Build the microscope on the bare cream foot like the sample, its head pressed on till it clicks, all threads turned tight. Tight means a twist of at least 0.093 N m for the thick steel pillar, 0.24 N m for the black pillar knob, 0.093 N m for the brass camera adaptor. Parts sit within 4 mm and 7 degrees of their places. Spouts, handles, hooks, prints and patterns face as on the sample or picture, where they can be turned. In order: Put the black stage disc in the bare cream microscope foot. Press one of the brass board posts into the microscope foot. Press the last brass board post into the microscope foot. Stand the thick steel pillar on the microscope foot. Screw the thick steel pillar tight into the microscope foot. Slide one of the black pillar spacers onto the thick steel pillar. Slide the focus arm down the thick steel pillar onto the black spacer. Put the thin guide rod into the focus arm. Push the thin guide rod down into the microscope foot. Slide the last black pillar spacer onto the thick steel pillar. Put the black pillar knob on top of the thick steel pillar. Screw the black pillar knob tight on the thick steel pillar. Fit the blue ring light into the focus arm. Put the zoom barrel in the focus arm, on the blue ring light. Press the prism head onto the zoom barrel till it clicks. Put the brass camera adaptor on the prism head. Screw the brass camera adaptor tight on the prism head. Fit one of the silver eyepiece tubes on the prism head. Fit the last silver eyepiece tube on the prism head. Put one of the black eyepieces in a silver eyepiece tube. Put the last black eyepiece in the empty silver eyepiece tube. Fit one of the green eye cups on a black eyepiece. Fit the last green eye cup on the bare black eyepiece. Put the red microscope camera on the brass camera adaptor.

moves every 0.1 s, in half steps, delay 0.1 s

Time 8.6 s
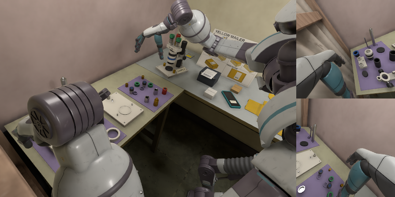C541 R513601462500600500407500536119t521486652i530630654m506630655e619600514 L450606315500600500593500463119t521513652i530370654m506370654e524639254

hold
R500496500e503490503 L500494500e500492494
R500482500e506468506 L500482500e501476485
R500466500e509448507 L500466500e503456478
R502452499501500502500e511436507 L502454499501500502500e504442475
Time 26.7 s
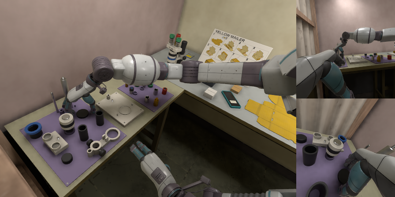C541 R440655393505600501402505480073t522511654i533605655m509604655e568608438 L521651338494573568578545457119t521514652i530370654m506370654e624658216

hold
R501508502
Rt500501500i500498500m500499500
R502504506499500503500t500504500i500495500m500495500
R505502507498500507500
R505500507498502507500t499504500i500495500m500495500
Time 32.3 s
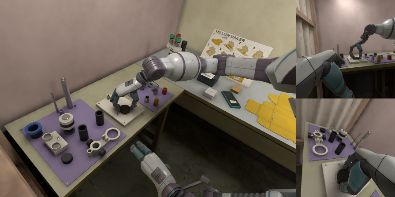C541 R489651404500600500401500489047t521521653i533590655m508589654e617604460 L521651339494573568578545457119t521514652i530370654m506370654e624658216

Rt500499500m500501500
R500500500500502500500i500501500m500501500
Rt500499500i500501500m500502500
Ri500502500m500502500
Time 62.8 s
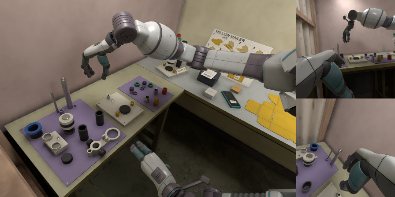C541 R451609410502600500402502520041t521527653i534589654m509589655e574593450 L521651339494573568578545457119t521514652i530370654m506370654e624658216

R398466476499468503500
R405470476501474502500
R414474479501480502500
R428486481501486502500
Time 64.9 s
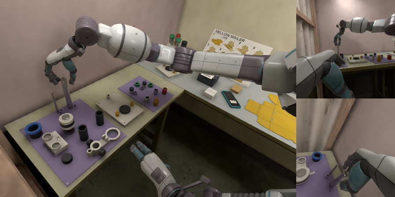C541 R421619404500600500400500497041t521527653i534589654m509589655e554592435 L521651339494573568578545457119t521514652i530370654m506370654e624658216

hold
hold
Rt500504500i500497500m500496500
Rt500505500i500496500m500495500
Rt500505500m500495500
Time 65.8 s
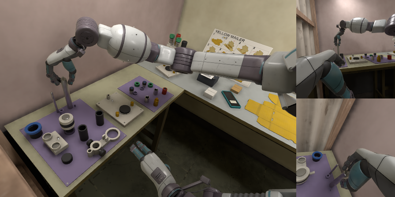C541 R421619404500600500400500497026t522534653i534582654m509580655e554592435 L521651339494573568578545457119t521514652i530370654m506370654e624658216

Rt500504500i500496500m500495500
Rt500504500i500496500m500495500
Rt500504500i500496500m500495500
Rt500499500i500496500m500494500
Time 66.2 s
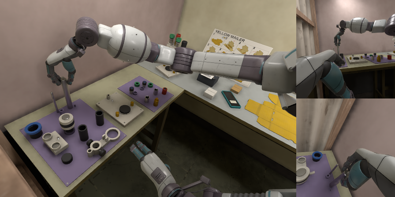C541 R421619404500600500400500497017t522538653i534577654m509574655e554592435 L521651339494573568578545457119t521514652i530370654m506370654e624658216

Ri500496500m500500499
Rt500502499i499500500m500498499
Rt501517496i499496499m500494497
Rt502528491i498491496m499488494
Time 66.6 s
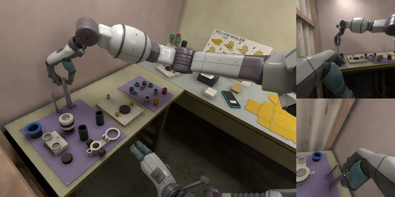C541 R421619404500600500400500497016t522538653i534576655m509573655e554592435 L521651339494573568578545457119t521514652i530370654m506370654e624658216

Ri498489496
R500492500t502524492m499487494
R500480500m500488495
R507462502500494500500t502525491i498488496m500487494
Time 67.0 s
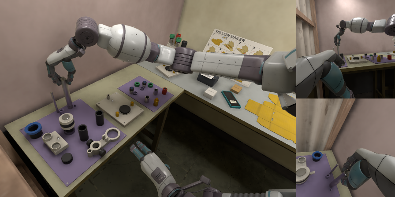C541 R421618404500600500400500497014t522540653i533576654m508573654e553592435 L521651339495573568578545457119t521514652i530370654m506370654e624658216

R523446505500484500500t503528489i498486495m499485493
R542444511500474500500t503531488i498484495m499484493
R555458519500466500500t503533487i498484494m499483492
R563474522500462500500t503532487
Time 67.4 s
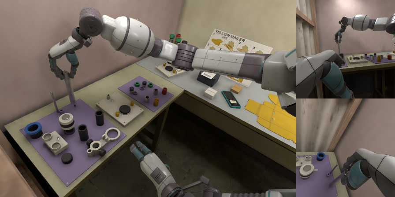C541 R429609406500600500402500480013t522541653i534576654m509573655e558589440 L521651338495573568578545457119t521514652i530370654m506370654e624658216

R564486524500462500500
R560488521499462498500
R560490519499460498500e536496530
R560492519499460498500e535494528
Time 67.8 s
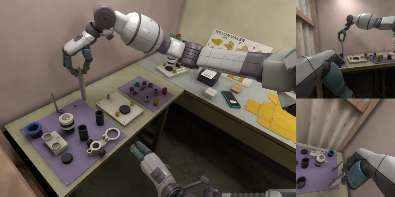C541 R441607410500600501411500454013t522541653i535575654m510573655e566590447 L521651339495573568578545457119t521514652i530370654m506370654e624658216

R560492519499462498500
R560490519497462497500
R562492521499460496500
R567492523499460498500
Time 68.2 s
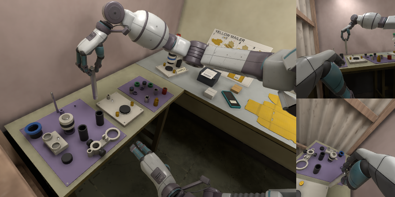C541 R454606413500600500428500431013t522541653i535575654m510573655e573589451 L521651339495573568578545457119t521514652i530370654m506370654e624658216

R572492524499462498500
R569498522499470498500
R558510520499482498500
R539518514499492498500
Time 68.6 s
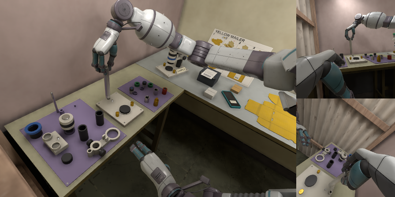C541 R469607418500600500444500417013t522541653i535575654m510573655e582591455 L521651339495573568578545457119t521514652i530370654m506370654e624658216

R519520506
R506516500
hold
R500498500499500498500
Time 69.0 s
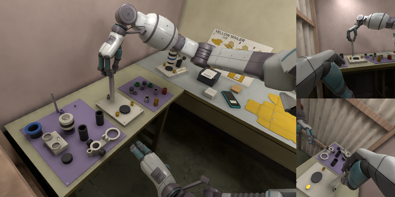C541 R470610418501600500445500417013t522541653i535575654m510573655e585592456 L521651339495573568578545457119t521514652i530370654m506370654e624658216

hold
hold
R501502504501498502500
R503506508499498503500
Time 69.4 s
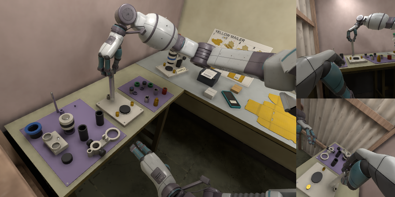C541 R470610418501600500445500416013t522541653i535575654m510573655e585592456 L521651339494573568578545457119t521514652i530370654m506370654e624658216

R503508508
R501506504
R500506500
R500506500
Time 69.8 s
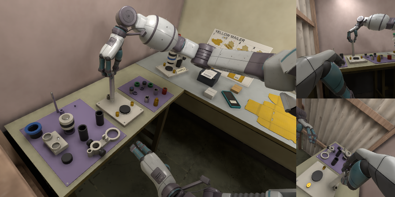C541 R471612419500600499446499416013t522541653i535575654m510573655e586594456 L521651339495573568578545457119t521514652i530370654m506370654e624658216

hold
hold
R502496499
hold
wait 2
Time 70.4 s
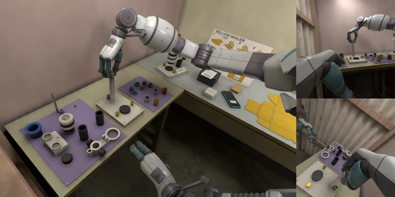C541 R471613419500600499446499416013t522541653i535575654m510573655e586594456 L521651339495573568578545457119t521514652i530370654m506370654e624658216

R500500500
R500502500
R502502499
hold
hold
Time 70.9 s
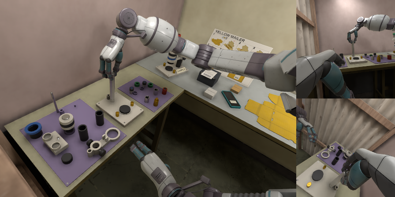C541 R471614419500600499446499416013t523540653i535575654m509572654e586594456 L521651339494573568578545457119t521514652i530370654m506370654e624658216

R499498498500524500500e521496512
R500498500500550500500
R500498500500572500500e548512515
R500498500500586500500
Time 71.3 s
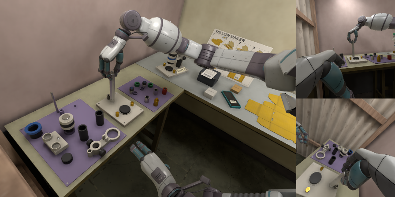C541 R471614419500600500423500437013t523540653i535575654m510572654e593595458 L521651339495573568578545457119t521514652i530370654m506370654e624658216

R500496500498592501500
R500496500498592501500
R500496500498592501500
R500496500500596500500
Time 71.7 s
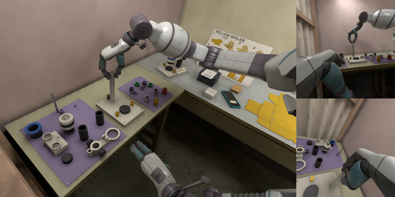C541 R471614419500600499400500498013t523540653i535575654m510572654e598597459 L521651339494573568578545457119t521514652i530370654m506370654e624658216

R500496500500598500500
R499496498499600498500
R500496500499602498500
R500496500499602498500
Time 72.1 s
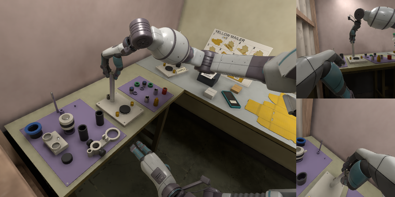C541 R472614419500600499424501564013t523540653i535575654m509572654e587602452 L521651339494573568578545457119t521514652i530370654m506370654e624658216

R499496498499588498500e422500458
R499496496501564497500e444444498
R497496499501544497500e464392532
R498496501499538498500e471370538
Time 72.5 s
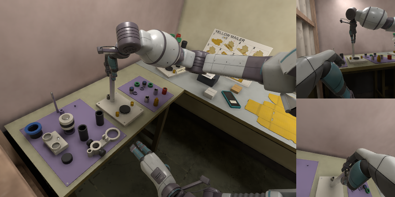C541 R472614419499600500464500593013t522540653i535575654m509572654e576593451 L521651339494573568578545457119t521514652i530370654m506370654e624658216

R500496500499536498500e472374529
R500496500499538498500e469384515
R500496500497544499500e465382504
R500496500497550499500e459380493
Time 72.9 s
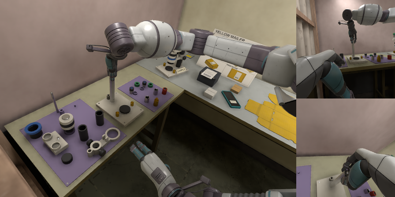C541 R472614419499600500496500600013t522540653i535575654m509572654e569569455 L521651339494573568578545457119t521514652i530370654m506370654e624658216

R500494500497548499500e461398486
R500494500499530498500e475440488
hold
R501494502
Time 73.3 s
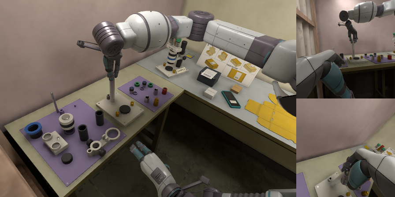C541 R472614419500600500514500599013t522540653i535575654m509572654e564555453 L521651339495573568578545457119t521514652i530370654m506370654e624658216

Rt504533487
R501498502t502523493i498490497m499489495
Rt500505499i499498500m500497499e503488503
R498498501498498501500t500499500i500501500m500501500e503478503
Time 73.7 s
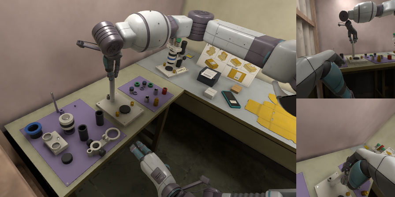C541 R472614419500600500514500599014t522539653i535575654m509572655e564554453 L521651338494573568578545457119t521514652i530370654m506370654e624658216

R498498501e503476503
R497498499500492500500i500501500m500501500e503470503
R497498499500472500500t500500499i500501500m500501500e520466514
R498498501500446500500t500497500i500504500m500504500
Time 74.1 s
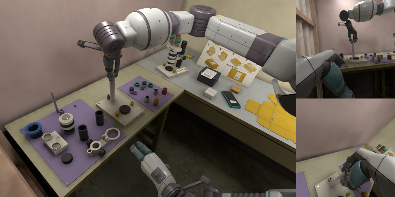C541 R472614419500600500505500600017t522538653i535577654m509574655e565549454 L521651339495573568578545457119t521514652i530370654m506370654e624658216

R498498501500422500500t500494499i500508499m500510499e560480538
R501502502500406500500t500495500i499506500m500510499
R501500502501400502500t500498500i499502500e592490550
R503500501499400503500m500501500
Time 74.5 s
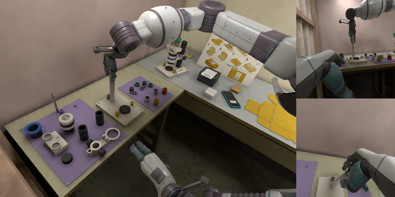C541 R471614419501600500445500584031t522532653i534584654m509585654e580545462 L521651338495573568578545457119t521514652i530370654m506370654e624658216

R503498501499400503500m500498500e593500542
R503500501499402503500
R501500502499408503500t499501500
R501502502499416503500e555500519
